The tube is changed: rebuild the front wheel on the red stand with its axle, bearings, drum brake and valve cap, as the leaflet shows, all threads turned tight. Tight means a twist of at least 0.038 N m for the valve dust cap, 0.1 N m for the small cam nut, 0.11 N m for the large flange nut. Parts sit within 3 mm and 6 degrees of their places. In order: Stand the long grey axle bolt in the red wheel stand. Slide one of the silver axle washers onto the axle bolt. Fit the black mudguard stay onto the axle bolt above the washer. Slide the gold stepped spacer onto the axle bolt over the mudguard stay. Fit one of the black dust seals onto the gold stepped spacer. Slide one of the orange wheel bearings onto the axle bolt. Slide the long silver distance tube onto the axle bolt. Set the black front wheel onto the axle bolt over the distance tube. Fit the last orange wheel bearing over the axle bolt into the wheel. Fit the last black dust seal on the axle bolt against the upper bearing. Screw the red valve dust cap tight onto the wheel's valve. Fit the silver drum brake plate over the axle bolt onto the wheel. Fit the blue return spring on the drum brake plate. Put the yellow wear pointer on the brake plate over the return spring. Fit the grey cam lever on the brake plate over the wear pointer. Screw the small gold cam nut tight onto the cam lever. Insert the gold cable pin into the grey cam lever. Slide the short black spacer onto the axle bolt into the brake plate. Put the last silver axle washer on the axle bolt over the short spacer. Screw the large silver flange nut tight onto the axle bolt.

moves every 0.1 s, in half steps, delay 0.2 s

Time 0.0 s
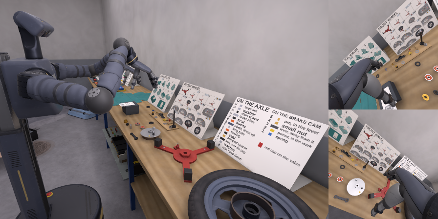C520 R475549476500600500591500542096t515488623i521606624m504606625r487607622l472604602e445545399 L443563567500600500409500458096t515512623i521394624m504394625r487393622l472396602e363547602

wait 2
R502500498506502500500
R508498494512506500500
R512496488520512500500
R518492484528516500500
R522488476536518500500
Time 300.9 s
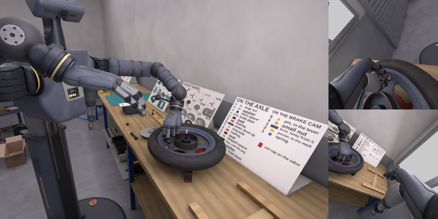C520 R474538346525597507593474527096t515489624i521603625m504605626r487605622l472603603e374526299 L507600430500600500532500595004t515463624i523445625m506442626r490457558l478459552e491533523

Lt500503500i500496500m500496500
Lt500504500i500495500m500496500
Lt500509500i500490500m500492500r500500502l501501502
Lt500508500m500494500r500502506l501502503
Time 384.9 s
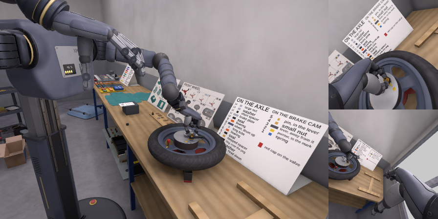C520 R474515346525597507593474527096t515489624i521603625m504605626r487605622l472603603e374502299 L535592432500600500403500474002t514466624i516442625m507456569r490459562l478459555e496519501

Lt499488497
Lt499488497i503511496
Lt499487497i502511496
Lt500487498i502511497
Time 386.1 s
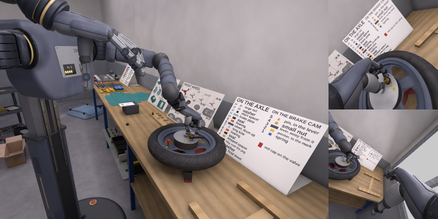C520 R474515346525597507593474527096t515489624i521603625m504605626r487605622l472603603e374502299 L535592432500600500403500475001t503465623i527443625m507456569r490459562l478459555e496519501

Lt508500500i494501500
Lt504494499i498506499
Lt501488498i501512498
Lt501488497i502512497
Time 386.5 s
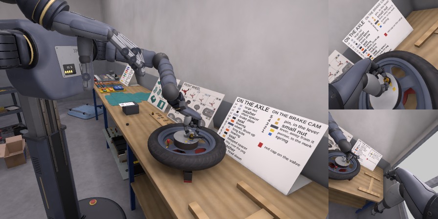C520 R474515346525597507593474527096t515489624i521603625m504605626r487605622l472603603e374502299 L535592432500600500403500474005t516468623i516440625m507456569r490459562l478459555e496519501

Lt498490497
Lt498490497
Lt497489497
Li503511496
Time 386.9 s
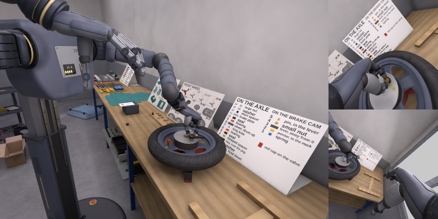C520 R474515346525597507593474527096t515489624i521603625m504605626r487605622l472603603e374502299 L535592432500600500403500474002t515466623i517442625m507456569r490459562l478459555e496519501

Lt499488497
Lt499488498i503511497
Lt500487498i502511497
Li502512497
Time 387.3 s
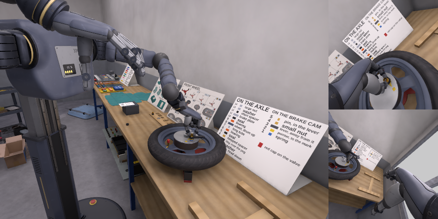C520 R474515346525597507593474527096t515489624i521603625m504605626r487605622l472603603e374502299 L535592432500600500403500474000t511465623i519443625m507456569r490459562l478459555e496519501

hold
L500502502t496500499i503500499
Lt495502500i504498500
Lt496503500i502497500
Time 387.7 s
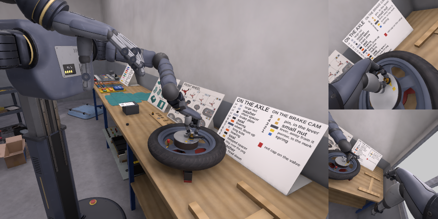C520 R474515346525597507593474527096t515489624i521603625m504605626r487605622l472603603e374502299 L534592432500600500403500474000t507462624i525446626m507456569r490459562l478459555e496519501

Lt502505500i498495500
Lt508506500i492494500
Lt511506500i489494500
Lt510502500i492498500
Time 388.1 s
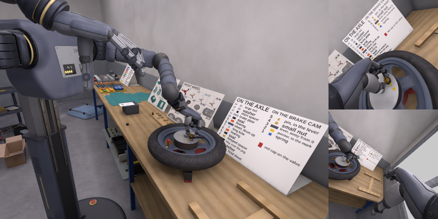C520 R474515346525597507593474527096t515489624i521603625m504605626r487605622l472603603e374502299 L534592432500600500403500474002t505466624i525442625m507456569r490459562l478459555e496519501

Lt505497499i496504499
Lt502490498i500510498
Lt501488497i502512497
Lt499489497i502511497
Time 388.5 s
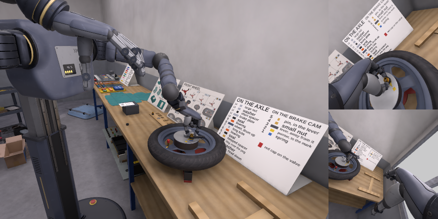C520 R474515346525597507593474527096t515489624i521603625m504605626r487605622l472603603e374502299 L534592432500600500403500474005t516468623i516441625m507456569r490459562l478459555e496519501

Lt498490497
hold
Lt498489497i503510496
Lt498488498i503511497
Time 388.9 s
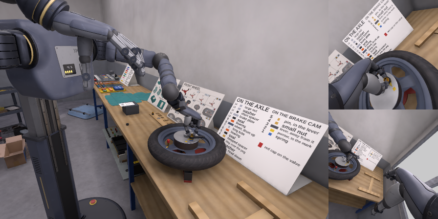C520 R474515346525597507593474527096t515489624i521603625m504605626r487605622l472603603e374502299 L534592432500600500403500474002t514466623i516443625m507456569r490459562l478459555e496519501

Li503511497
Lt500487498i503511497
Li502512496
Lt501488497
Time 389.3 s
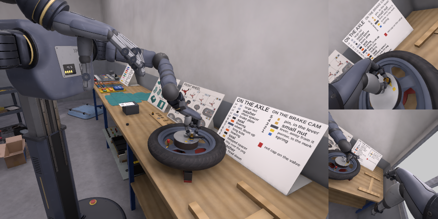C520 R474515346525597507593474527096t515489624i521603625m504605626r487605622l472603603e374502299 L534592432500600500403500474000t510464624i520443626m507456569r490459562l478459555e496519501

Lt497499499i502501499
Lt495501500i504499500
Lt496502500i504498500
L500500500t499504500i500496500
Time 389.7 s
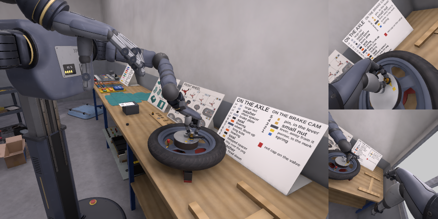C520 R474515346525597507593474527096t515489624i521603625m504605626r487605622l472603603e374502299 L534592432500600500403500474000t505463624i526445625m507456569r490459562l478459555e496519501

Lt505506500i494494500
Lt511506500i490494500
Lt511504500i490496500
Lt507499499i494502499
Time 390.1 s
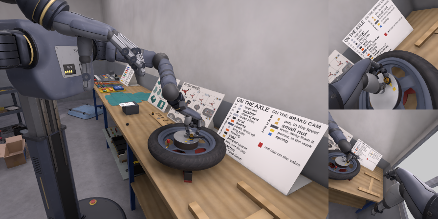C520 R474515346525597507593474527096t515489624i521603625m504605626r487605622l472603603e374502299 L534592432500600500403500474004t507467624i523440625m507456569r490459562l478459555e496519501

Lt503493498i499508498
Lt501488498i501512498
L500500500t499489498i502511498
hold
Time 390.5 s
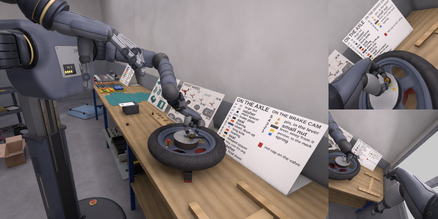C520 R474515346525597507593474527096t515489624i521603625m504605626r487605622l472603603e374502299 L534592432500600500403500474003t516467623i516442624m507456569r490459562l478459555e496519501

Lt498490497i502510497
Lt498489497i502511497
Lt498488497i503511497
Li504511496
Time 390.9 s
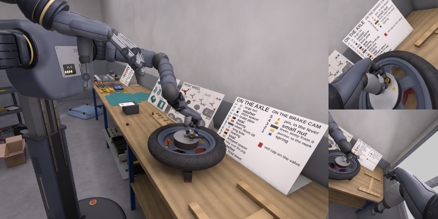C520 R474515346525597507593474527096t515489624i521603625m504605626r487605622l472603603e374502299 L534592432500600500403500474002t514466624i517443625m507456569r490459562l478459555e496519501

Lt499487497i503511496
Li501511496
Lt502487498i500511497
Lt497498500i502502500
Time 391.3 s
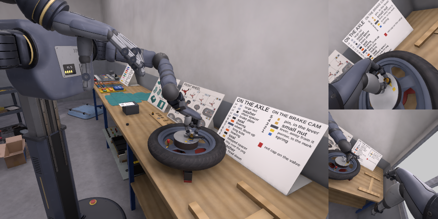C520 R474515346525597507593474527096t515489624i521603625m504605626r487605622l472603603e374502299 L534592432500600500403500474000t508463624i522445625m507456569r490459562l478459555e496519501

Lt496500500i504500500
Lt495501499i504498499
Lt498503499i502497499
Lt503506500i497494500
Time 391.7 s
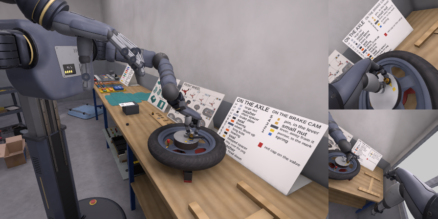C520 R474515346525597507593474527096t515489624i521603625m504605626r487605622l472603603e374502299 L534593432500600500403500474000t504463624i526445625m507456569r490459562l478459555e496519501

Lt509507500i491494500
Lt512505500i489495500
Lt509501500i493499500
Lt505495499i498505499
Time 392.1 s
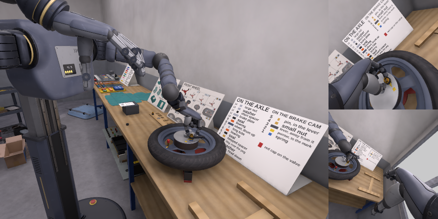C520 R474515346525597507593474527096t515489624i521603625m504605626r487605622l472603603e374502299 L534593432500600500403500474007t509469624i520439625m507456569r490459562l478459555e496519501

Lt502489498i501511498
Lt501487497i502512497
Lt498489498i501511498
hold
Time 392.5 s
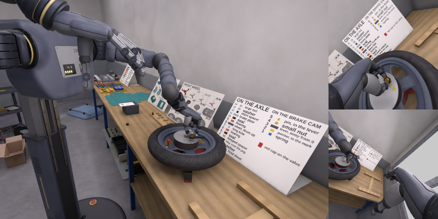C520 R474515346525597507593474527096t515489624i521603625m504605626r487605622l472603603e374502299 L534593432500600500403500474002t516466623i516442625m507456569r490459562l478459555e496519501

Lt497489497i502511496
Li503511496
Lt499488497i504511496
Lt499487497
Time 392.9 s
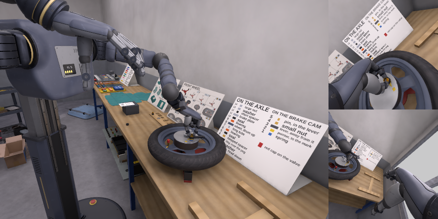C520 R474515346525597507593474527096t515489624i521603625m504605626r487605622l472603603e374502299 L534592432500600500403500474002t513466624i517443625m507456569r490459562l478459555e496519501

Li503511496
Lt501487497i502512496
hold
Lt496499500i502501500
